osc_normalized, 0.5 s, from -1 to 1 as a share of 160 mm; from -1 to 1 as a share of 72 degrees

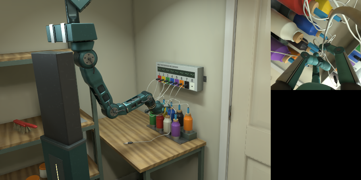R 641 -167 208, 94 -18 -28, 28 -5 96, 29, tips 0 29 106, 18 10 152, -17 10 152. Base. Camera -727 -948 755, 77 59 -25, 60 -80 -5

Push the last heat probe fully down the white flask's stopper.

[0.018, 0.005, 0.067, 0.000, 0.000, 0.000, 0.60, 0.000, 0.000, 0.000, 0.000, 0.000, 0.000, 0.000, 0.000, 0.000, 0.000, 0.000, 0.000]
